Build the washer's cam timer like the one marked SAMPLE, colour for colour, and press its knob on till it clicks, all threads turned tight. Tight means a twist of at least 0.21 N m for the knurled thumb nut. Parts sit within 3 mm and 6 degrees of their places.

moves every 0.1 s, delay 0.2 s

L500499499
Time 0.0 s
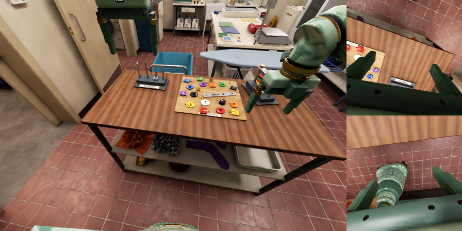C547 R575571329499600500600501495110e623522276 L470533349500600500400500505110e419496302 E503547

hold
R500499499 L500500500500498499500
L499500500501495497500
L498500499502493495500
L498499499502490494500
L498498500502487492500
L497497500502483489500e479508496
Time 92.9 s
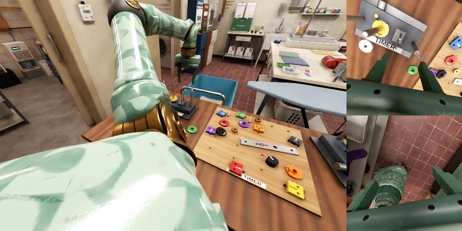C538 R598573172499600501512501401110e557525113 L512565413501600500595499468060e469499356 E583538

L478502518
L489501509
L497500503501500500500
L500500500
hold
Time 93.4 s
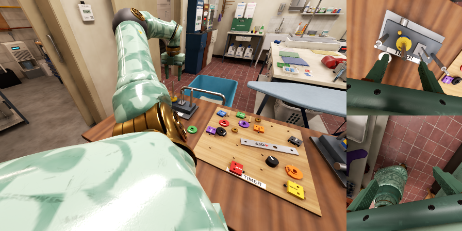C538 R598573172500600501512501401110e557525113 L498566425500600500594500465060e469504359 E583538

L499500500501500500500
L500506500504500499500
L500513500508500497500
L499523500515500495500
L499532501520500493500e461506485
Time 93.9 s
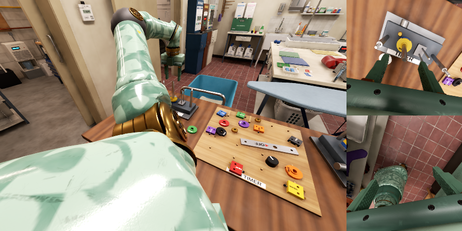C538 R598573172499600501512501401110e557525113 L497568425501600503594500465060e468504358 E583538

L500537500523500491500
L501539500522500491500
L501539499514500494500
L501538499506501497500
L500530500
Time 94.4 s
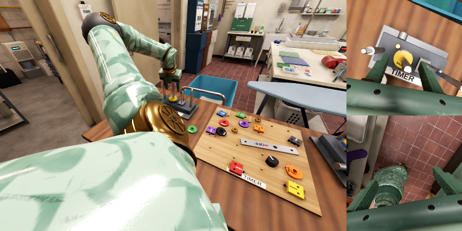C538 R598573172500600501512501401110e558525113 L497584425512592536594501465060e452506352 E583538

L500519500
L499507500
L499501500500500500487
L499500500
hold
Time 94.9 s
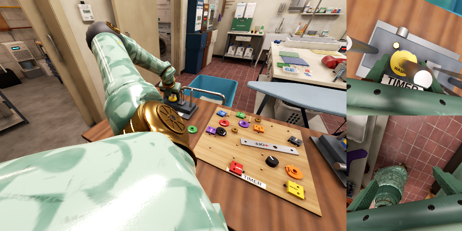C538 R598573172500600501512501401110e557525113 L498598425515590541593500464060e452510354 E583538

L500500500
L500499500
L500493500
L500486500
L500475500e494493493
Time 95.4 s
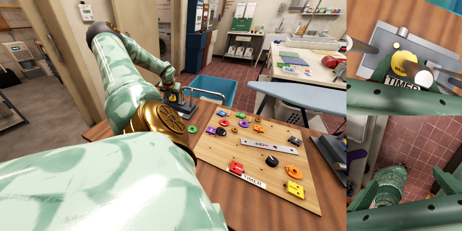C538 R598573172500600501512501401110e557525113 L498597425515590541593500464050e452510354 E583538

L499468501498499501500e495491493
L499466501491499504500
L499470500483500506500
L500472500480500507500
L500473499480500507500
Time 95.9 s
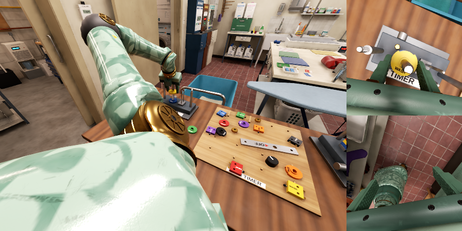C538 R598574172500600501512501401110e558525113 L497583425511594533594501465050e452507352 E583538

L500472499482500507500
L500472499485500506500
L500476499491500503500
L499482499
L499490499
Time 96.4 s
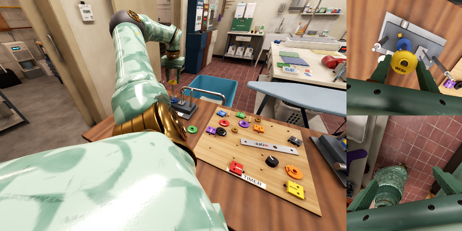C538 R598574172500600500512501401110e557525113 L498569425500600502594501465050e467505358 E583538

hold
L500499500
hold
hold
hold
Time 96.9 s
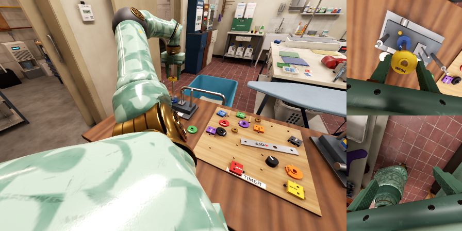C538 R598574172500600501512501401110e557525113 L498565425500600501594500465050e469503358 E583538

L499500500
hold
L499499500
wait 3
L501499491
L503499481501499500500
L506497465501499499500
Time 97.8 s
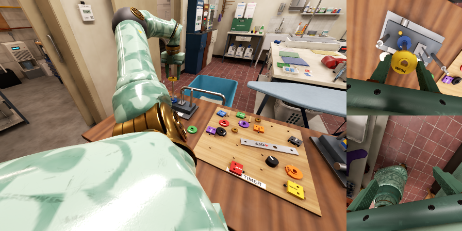C538 R598574172500600501512501401110e557525113 L497565424500600501594500465050e469503358 E583538

L509498452501499499500e471482477
L510505446501499499500
L510515446501498499500
L509529453500498499500
L507541462500498499500
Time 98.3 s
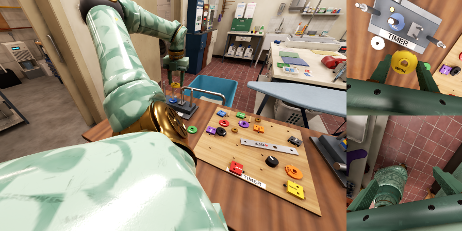C538 R598574172499600501512501401110e558525113 L502567403501600504594501467050e458495349 E583538

L506550472501498499500
L505554478e497518510
L504555480501499499500
L503554482502499498500
L501547488
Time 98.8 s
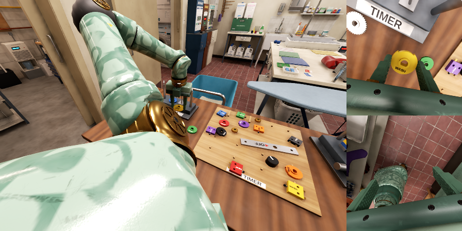C538 R598573172499600501512501401110e557525113 L505591386502600506595500470050e452499348 E583538

L500539494
L500525499
L500513500
L499504500
hold
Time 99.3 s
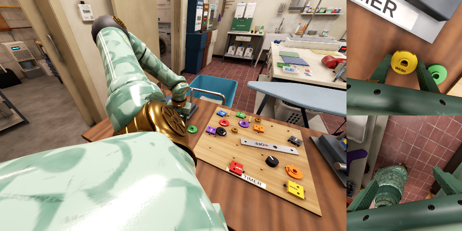C538 R598573172500600501512501401110e557525113 L506611382504600507596498470050e456507355 E583538

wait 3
L500500500
L500500501
hold
hold
L500500500
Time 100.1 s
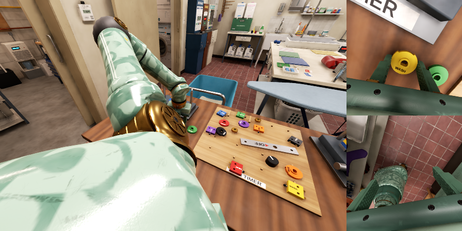C538 R598573172500600501512501401110e557525113 L506612382504600507596499470050e457508355 E583538

hold
L500500500500500500510
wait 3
L500498500
L500490500
L500479501
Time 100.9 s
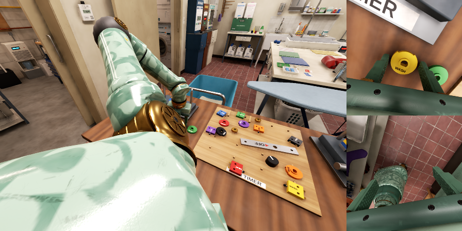C538 R598573172500600501512501401110e557525113 L506612382504600507596499471060e457508355 E583538

L498462504499501501500e488485487
L498448509499503501500e487482483
L497440514499504501500e489480482
L496440518498506501500
L495442524498507501500
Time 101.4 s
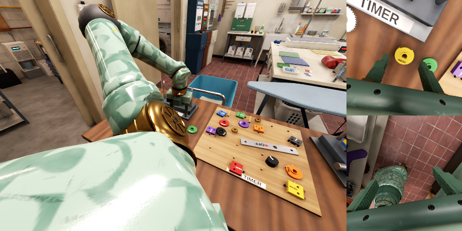C538 R598574172500600501512501401110e558525113 L506594385503600507595499468060e453502350 E583538

L494447531498507501500
L492459542498507501500
L490473552498507501500
L489488558498507501500
L489498558498506501500
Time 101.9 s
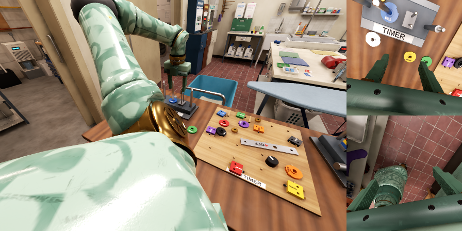C538 R598574172500600501512501401110e558525113 L502568402501600503590500457060e455495347 E583538

L490503546499504501500
L493503531500503501500
L496501516
hold
hold
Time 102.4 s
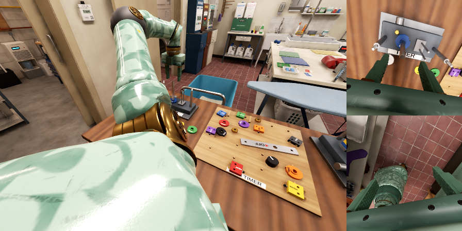C538 R598574172500600501512501401110e557525113 L498566424500600500586499449060e468503358 E583538

hold
L499505500503500499500
L499511500507500497500
L499519500512500493500e468505490
L499526501516500490500
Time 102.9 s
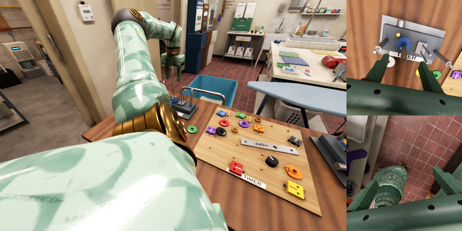C538 R598574172499600501512501401110e557525113 L498568425501600503586501449060e468504358 E583538

L499531501519501489500
L500533500519500489500
L501535499515500491500
L501537500510500493500
L500537500506501497500
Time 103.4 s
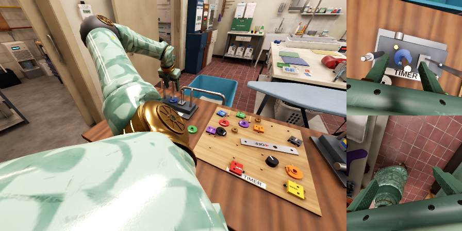C538 R598573172500600501512501401110e558525113 L497583425518593532586501449060e451507352 E583538

L500533500e501515507
L500524500500500500500
L499514500
L499506500500500500500
L500501500501500500487
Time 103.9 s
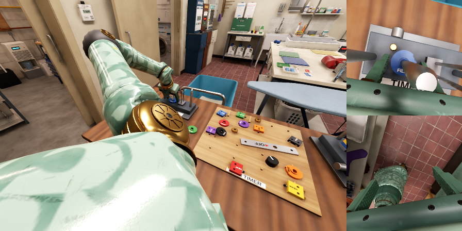C538 R598573172500600501512501401110e557525113 L498600425522590538586501449060e448515353 E583538

hold
hold
hold
L499499500
L499494500
L499487500
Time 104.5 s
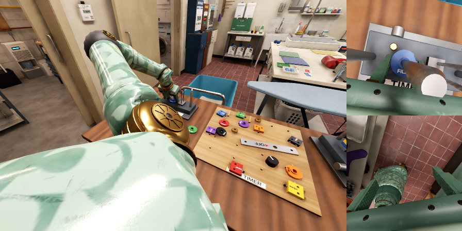C538 R598573172500600501512501401110e557525113 L498601425522590539586501449051e449515354 E583538

L500478499
L499471500499500500500
L499468500496500502500
L499469500493500504500
L499471500489500507500
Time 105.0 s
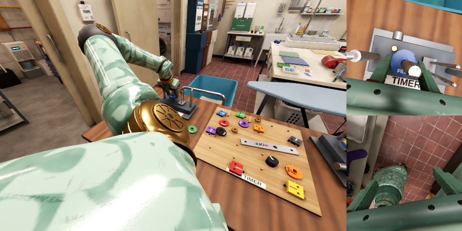C538 R598573172500600500512501401110e557525113 L497591425521590538586501449051e448512351 E583538

L499473500485500509500
L499475500483500510500
L499476500483500510500
L499475500486499508500
L499474500490499506500
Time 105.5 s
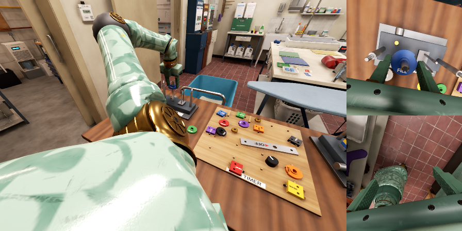C538 R598573172500600500512501401110e557525113 L497576425508599514586501449051e457506355 E583538

L499478500494500504500
L499484499
L500492499
hold
hold
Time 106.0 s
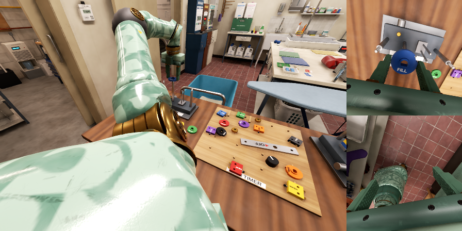C538 R598573172500600500512501401110e557525113 L497565425500600501586501449051e469504358 E583538

hold
L497499491501500500500
L494498480e478490487
L489498462501499499500
L487504450501498499500
L486518448501498499500
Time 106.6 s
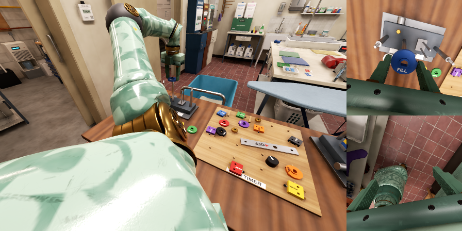C538 R598573172499600500512501401110e557525113 L496565421500600502586501449051e465501355 E583538

L488534454501499499500
L492549467501499499500
L495557479501498499500e487518502
L496561485501498500500e493522509
L497560487502499500500e497522512
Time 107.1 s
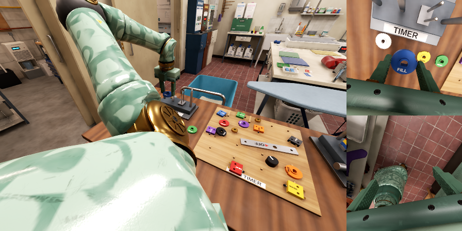C538 R598574172499600501512501401110e558525113 L491578398501600506587502451051e447498344 E583538

L498553491
L498544495
L499529498
L499515499
L499505500
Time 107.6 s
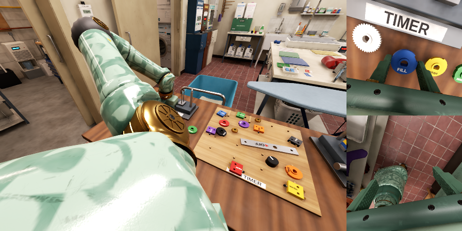C538 R598574172500600501512501401110e558525113 L490608393502600507588502453051e447509350 E583538

hold
L500500500
hold
L500500500500500500510
L500500500500500500509
hold
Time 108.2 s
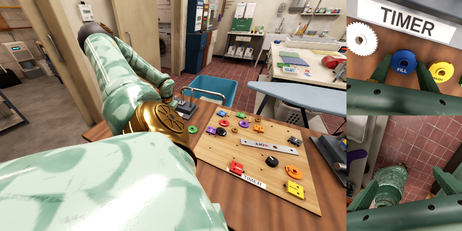C538 R598574172500600501512501401110e558525113 L490612392502600508588502453051e448510351 E583538

hold
L499498500
L499492500
L498484501500499500500
L491476509499493500500
L481474519497486500507
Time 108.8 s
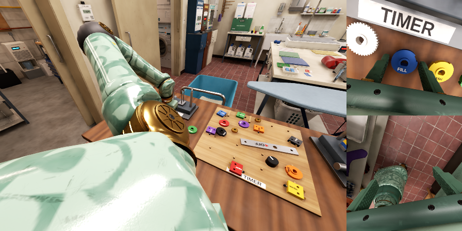C538 R598574172500600501512501401110e558525113 L490611392502600507588502453060e448510351 E583538

L471482529496479500500e496503498
L468492532495476500500e499510504
L473498527496480500500
L482499518498486501500
L491499508
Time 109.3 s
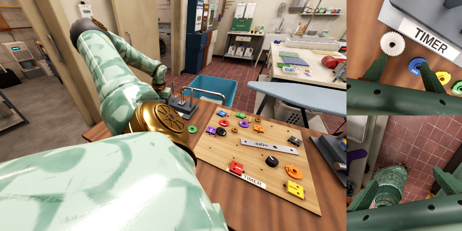C538 R598574172499600501512501401110e558525113 L479601403501600502598500479067e446509349 E583538

hold
L499500500500500500500
L500500500
hold
hold
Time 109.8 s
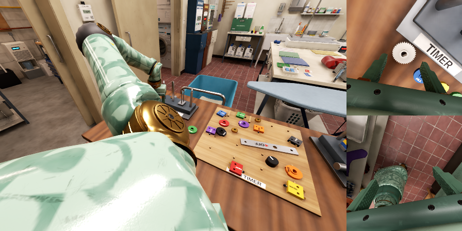C538 R598574172499600501512501401110e558525113 L474601408500600500600500491067e447511351 E583538

hold
L499504500
L499510500
L500518501
L500523500500501500500
L500521500
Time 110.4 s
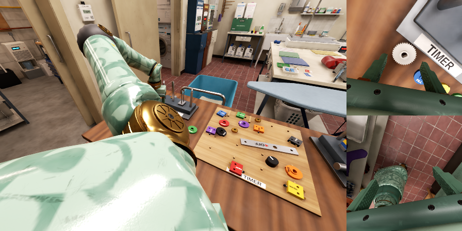C538 R598574172500600501512501401110e558525113 L474603408500600500600500491067e447512351 E583538

L499514500
L499507500
L499502500501500500485
L500500500
hold
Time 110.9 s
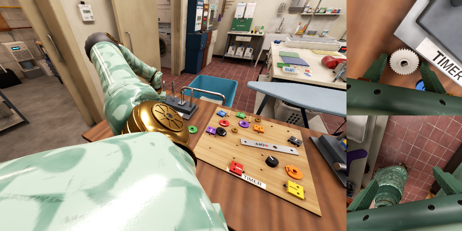C538 R598574172500600501512501401110e558525113 L474612408500600500600500490067e449516354 E583538

hold
L500500500500501500500
L500499500500504500500
L499499500500508500500
L499499500500515500500
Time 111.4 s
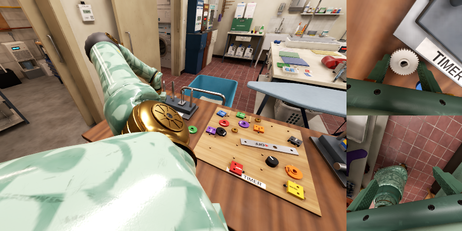C538 R598574172500600501512501401110e558525113 L474612408500600501599500489056e449516354 E583538

L500499500499521500500e498503499
L500499500500525500500
L500499500500527500500
L500499499500527500500
L500500500500524500500
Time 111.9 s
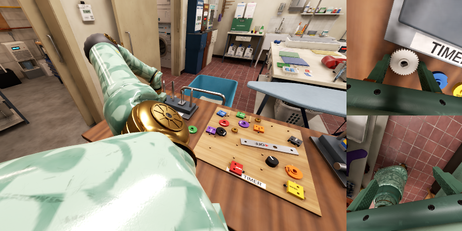C538 R598573172500600501512501401110e557525113 L474612408500600501590500456056e448517354 E583538

L499501500500518500500
L499501500500512500500
hold
L500500500500502500511
hold
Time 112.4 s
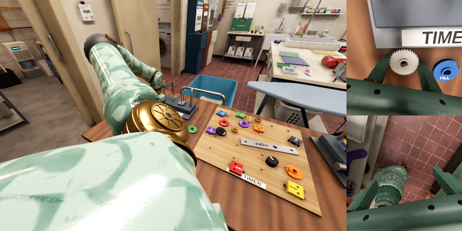C538 R598573172500600501512501401110e558525113 L474612408500600501570500429056e448517354 E583538

hold
hold
L500498499500499500500
L500491499500498500500
L500483500500494500500e496494495
L499481500500482500500e496492495
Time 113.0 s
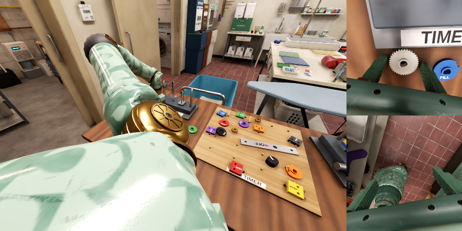C538 R598573172500600501512501401110e558525113 L474611408500600500570500429067e448517354 E583538

L500483500500469500500e498492496
L500486500500463500500
L500488499500464500500
L500491500500471500500
L499494500500481500500
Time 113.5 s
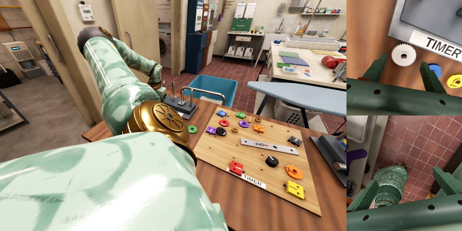C538 R598574172499600500512501401110e558525113 L474603408500600501594500466067e447513351 E583538

L499497500500491500500
L500499500500497500500
hold
hold
L499504500
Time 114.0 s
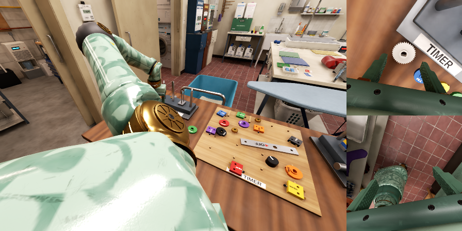C538 R598574172500600501512501401110e558525113 L474601408500600500600500490067e447510351 E583538

L499510500
L499519500
L499524500500501500500
L500521500
L500514500
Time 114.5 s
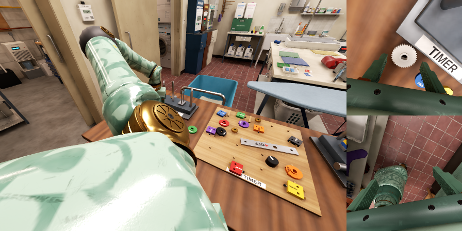C538 R598574172500600501512501401110e558525113 L474607408500600500599500490067e448513352 E583538

L500507500
L499502500500500500485
L499500500
hold
hold
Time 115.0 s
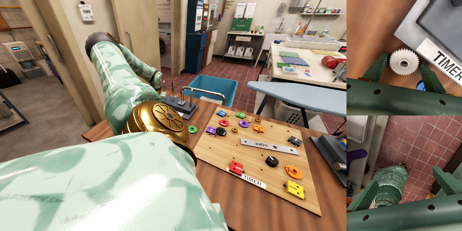C538 R598574172500600501512501401110e557525113 L474612408500600500599500489067e449516354 E583538

hold
hold
L500498500
L500489500e496497496
L500476500500501500500
L501457500500503500500
